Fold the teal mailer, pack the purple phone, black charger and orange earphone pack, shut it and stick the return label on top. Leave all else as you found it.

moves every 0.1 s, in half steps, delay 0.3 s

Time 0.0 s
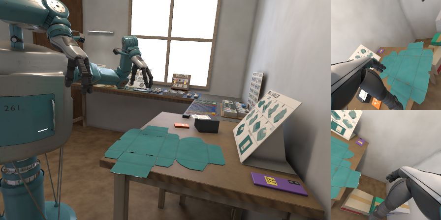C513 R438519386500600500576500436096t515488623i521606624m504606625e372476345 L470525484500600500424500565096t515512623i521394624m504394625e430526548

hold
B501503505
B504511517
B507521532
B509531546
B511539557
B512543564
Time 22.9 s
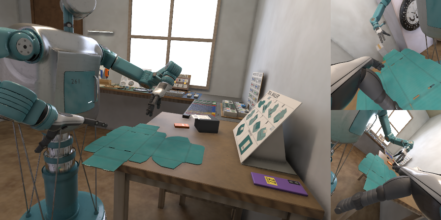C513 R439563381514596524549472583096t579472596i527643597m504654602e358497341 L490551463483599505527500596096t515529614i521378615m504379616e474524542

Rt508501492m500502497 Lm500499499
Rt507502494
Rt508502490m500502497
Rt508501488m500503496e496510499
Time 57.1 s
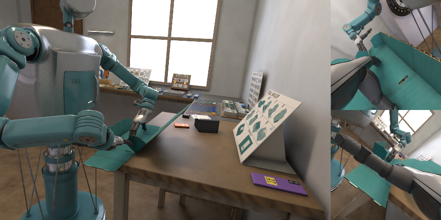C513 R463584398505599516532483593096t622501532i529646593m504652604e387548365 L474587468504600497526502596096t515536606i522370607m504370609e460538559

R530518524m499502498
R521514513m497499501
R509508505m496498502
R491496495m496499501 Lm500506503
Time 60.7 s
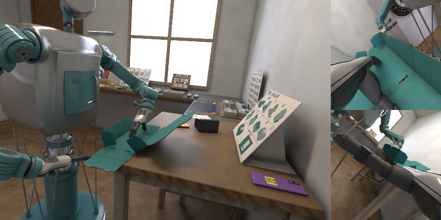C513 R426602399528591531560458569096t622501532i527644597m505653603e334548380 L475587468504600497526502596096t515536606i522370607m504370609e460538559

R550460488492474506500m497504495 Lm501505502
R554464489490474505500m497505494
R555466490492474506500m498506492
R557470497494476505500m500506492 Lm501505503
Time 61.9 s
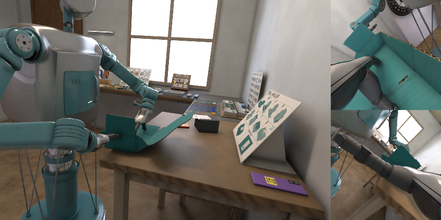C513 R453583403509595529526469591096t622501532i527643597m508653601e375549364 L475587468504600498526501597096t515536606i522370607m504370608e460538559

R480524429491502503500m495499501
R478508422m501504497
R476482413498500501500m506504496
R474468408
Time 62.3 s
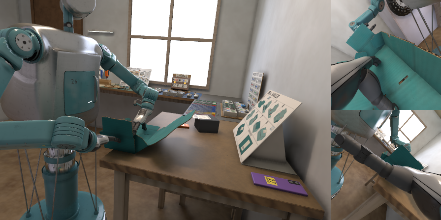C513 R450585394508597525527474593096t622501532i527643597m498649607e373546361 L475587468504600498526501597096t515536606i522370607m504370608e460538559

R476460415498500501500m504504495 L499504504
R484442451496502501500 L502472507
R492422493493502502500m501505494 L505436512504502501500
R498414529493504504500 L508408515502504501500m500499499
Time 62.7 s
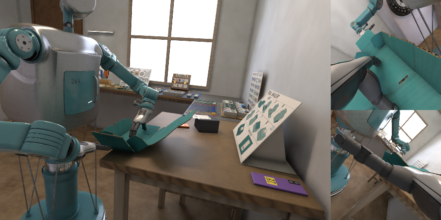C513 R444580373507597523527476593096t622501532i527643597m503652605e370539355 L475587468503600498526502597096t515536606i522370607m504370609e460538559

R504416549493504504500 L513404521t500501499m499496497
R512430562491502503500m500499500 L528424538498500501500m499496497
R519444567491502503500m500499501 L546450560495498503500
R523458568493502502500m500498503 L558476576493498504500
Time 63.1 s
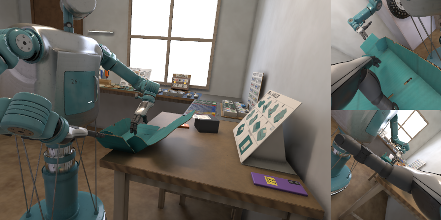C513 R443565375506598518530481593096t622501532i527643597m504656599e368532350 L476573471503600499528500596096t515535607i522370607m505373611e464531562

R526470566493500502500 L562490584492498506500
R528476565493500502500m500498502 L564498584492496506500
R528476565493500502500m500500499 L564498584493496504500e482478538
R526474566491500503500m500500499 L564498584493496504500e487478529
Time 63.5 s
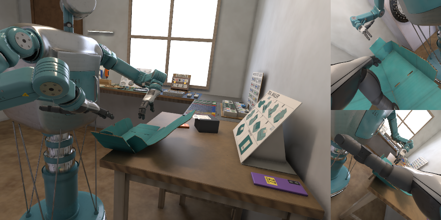C513 R447554389504599511532488594096t622501532i527643597m504655601e377532350 L486563484501600494527505596096t515536606i522370607m504370608e461525572

R526474566491500503500 L564498584491496503500
R526476565493500502500m500500501 L564498584491496503500
R525478560493500502500 L559498579493496504500
R515486538 L537500549
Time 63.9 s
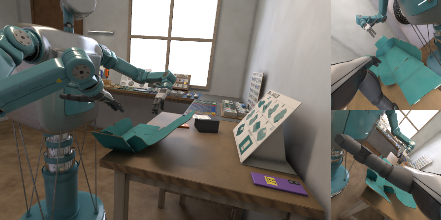C513 R454548404501600503532497595096t622501532i527643597m504654601e391533353 L501562504498599487523513596096t515536606i522370607m504370608e457521579

Rm500500499 L514500517
R498500499m500501498
Rm500503497
Rm500504494
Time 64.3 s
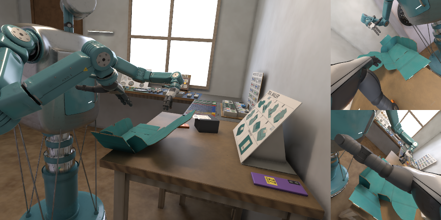C513 R457545412500600499532501595096t622501532i527643597m504654602e401533357 L509562515496598483521518596096t515536606i522370607m504370608e458520579

Rm500503497
Rm500498502 Lt503499503i503502503m500504506
Lt504498504i505493495
Rm500498502 Lt504498504i504492494m500503505
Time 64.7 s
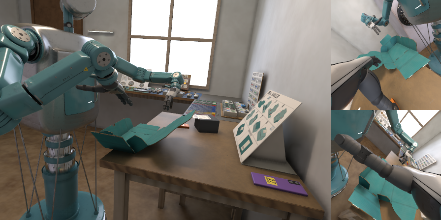C513 R457545412500600500532500595096t622501532i527643597m504656599e401534357 L509562515496599483521517596096t515536606i522370607m504370608e458520579

Lt504498503i502491493m500498501
Lt504498503i501495496m500496500
Lt504499502i500496496m500496499
Lt504499501i500496496m500496499
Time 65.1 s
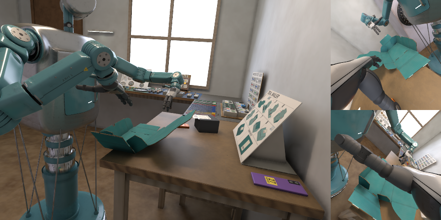C513 R457545412500600500532500595096t622501532i527643597m504653602e401534357 L509562515496599483521517596096t520534611i526362602m504372614e458520579

Lt507500500m500496499
Lt509500500m500496499
Lt508500500m500496499
Lt510501498m500496499
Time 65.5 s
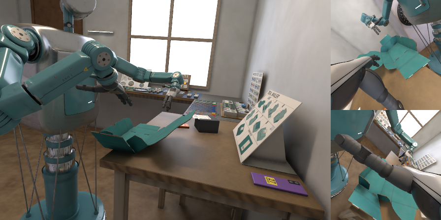C513 R457545412500600500532500595096t622501532i527643597m504653602e401534357 L509562515496599483521517596096t525532613i526357597m504367613e458520579

Lt513502496m500496499
Lt513502495m500496498
Lt513501496m500496498
Rt490489533i496477521m500461522 Lt510500497m500496498
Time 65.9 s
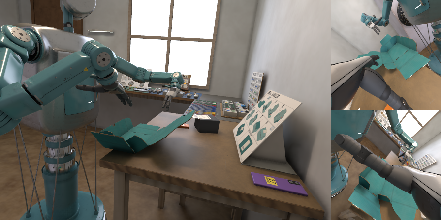C513 R457545412500600500532500595096t622501532i527643597m504653602e401534357 L509562515496599483521517596096t540532612i526356596m504361611e458520579

Rt469482561i494465526m500459523 Lt508501497m500496498
Rt440483573i495470521 Lt510502494m500496498
Rt415494556m500485504 Lt512502493m500496498
Rt428503531i500494502m500492501 Lt512502492m500496497
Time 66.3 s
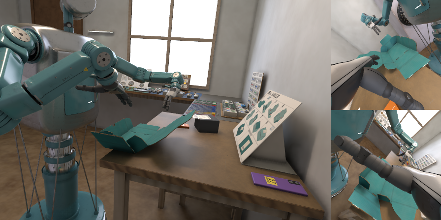C513 R457545412500600500532500595096t612491566i523624615m504623621e400534357 L509562515496599483521517596096t554529610i526356596m504356609e458520579

Lt511500493m500496496
Ri500498501 Lt512500492m500496496
Rt492502500 Lt511499493
Rt495501500 Lt509499493m500498498
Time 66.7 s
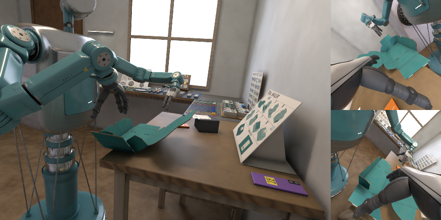C513 R457545412500600500532500595096t528485622i521607624m504608625e400534357 L509562515496599483521517596096t568529603i526356596m504351606e458520579

R508506523500498500500t496505501i500491501m500494500 Lt510500491
R520518563500496500500t498510501i500490501m500489500 Lt509500491
R530526593500494500500t499514502i500497501m500497500 Lt508499493
R532528602500496500500t500504500i500501500m500498500 Lt508498491
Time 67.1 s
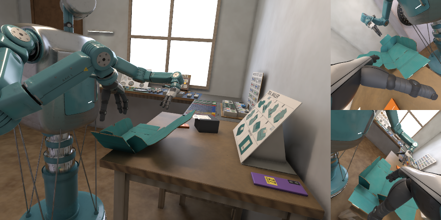C513 R457545413500600500532500595096t516488623i521605624m504607625e402534358 L509562514496599483521517596096t582526595i526356596m504347602e458520579

R529536597500496500500t500503500i500497500m500498500 L500508500t508498491
R526550587500496500500t500512501i500489501m500493500 L501524502t506499492
R519572562t500499500i500500499m500498500 L505548506500498500500t504499495
R510594530i500502499m500499500 L508574509t504499496
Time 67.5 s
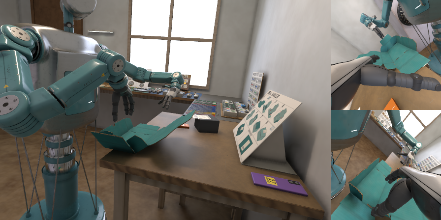C513 R463551431500600500528501596086t515499624i521599626m505600625e414539370 L509562515496599484521517596096t593523585i526356596m504347602e458520579

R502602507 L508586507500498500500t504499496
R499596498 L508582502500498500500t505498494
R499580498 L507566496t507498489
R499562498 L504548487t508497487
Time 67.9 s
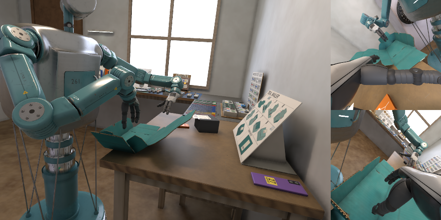C513 R466567442499600499527501596081t515499625i521596625m505596625e412546376 L510574516496599483521517596096t600520578i526356596m504347602e457526576

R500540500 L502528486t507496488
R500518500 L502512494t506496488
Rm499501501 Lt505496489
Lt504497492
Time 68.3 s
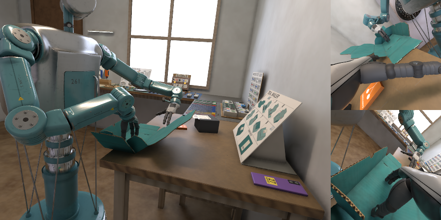C513 R466582442500600500527500596083t515498624i521596625m505595624e407549377 L511587514496598483520517596096t609515566i526356596m504347602e458530571

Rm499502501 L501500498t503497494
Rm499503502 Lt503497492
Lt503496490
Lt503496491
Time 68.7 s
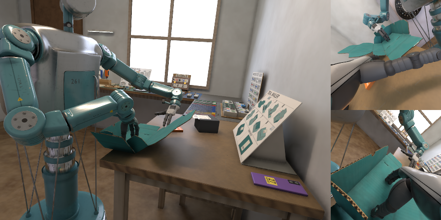C513 R466582442501600501527499596083t515497624i521596625m505594624e407549377 L512588514497599483520517597096t615510554i526356596m504347602e458531571

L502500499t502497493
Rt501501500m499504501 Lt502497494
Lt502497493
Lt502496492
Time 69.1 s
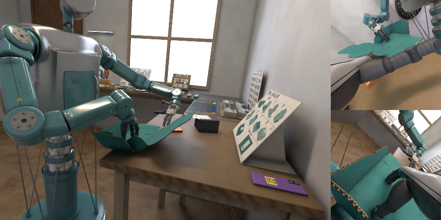C513 R466582442501600501527499596083t515497624i521596625m505594625e407549377 L511588514497599483520517597096t619505543i526356596m504347602e458531571

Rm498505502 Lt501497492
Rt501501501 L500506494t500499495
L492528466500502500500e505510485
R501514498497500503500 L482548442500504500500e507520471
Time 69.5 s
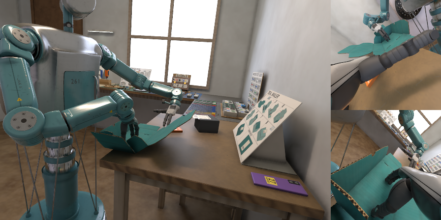C513 R466582442501600501527499596083t515498624i521596625m505595625e407549377 L512588514497599483520517597096t622499534i526356596m504347602e458531571

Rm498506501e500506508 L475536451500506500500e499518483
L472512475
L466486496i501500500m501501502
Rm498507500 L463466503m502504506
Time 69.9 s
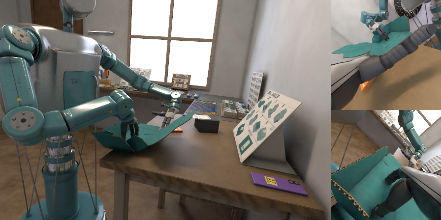C513 R466582442501600502526498596082t515498625i521596625m504595626e406550377 L509594506496598483522517596096t622499531i526356596m504347601e459534567

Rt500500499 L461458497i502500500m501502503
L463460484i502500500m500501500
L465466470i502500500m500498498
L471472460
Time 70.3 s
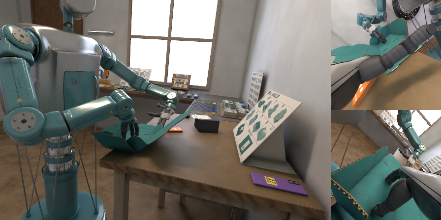C513 R466582442501600501526498596083t515498625i521596625m504595626e406550378 L500588504497599484522517596096t622499531i526357598m505348604e455531574

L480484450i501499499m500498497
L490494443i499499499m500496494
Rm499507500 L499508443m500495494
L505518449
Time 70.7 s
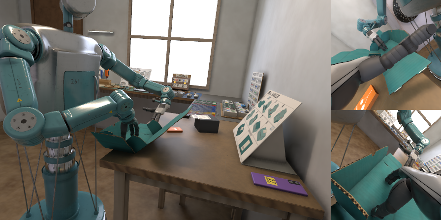C513 R466582442501600502526498596083t515498624i521596625m504595625e406550378 L494583498496599484523517596096t622499531i528357598m504348604e454531575

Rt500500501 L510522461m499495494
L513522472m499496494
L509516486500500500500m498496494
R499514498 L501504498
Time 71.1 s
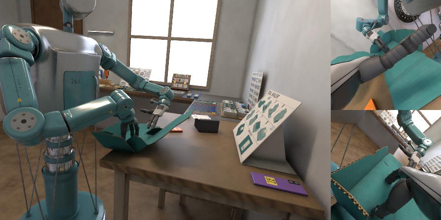C513 R466582442501600501526499596084t515498624i521596625m504596625e406550378 L494585487496599483523517596096t622499531i527357597m505344600e457535568

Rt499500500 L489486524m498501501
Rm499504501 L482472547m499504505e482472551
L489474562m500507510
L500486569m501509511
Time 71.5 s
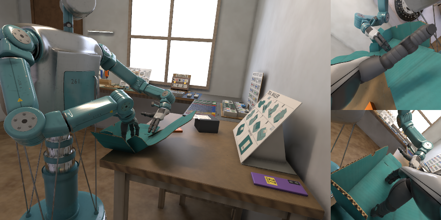C513 R467582442501600501527499596084t516498625i521596625m504598625e407550378 L494586486496598483523517596096t622499531i527357597m503340593e457535568

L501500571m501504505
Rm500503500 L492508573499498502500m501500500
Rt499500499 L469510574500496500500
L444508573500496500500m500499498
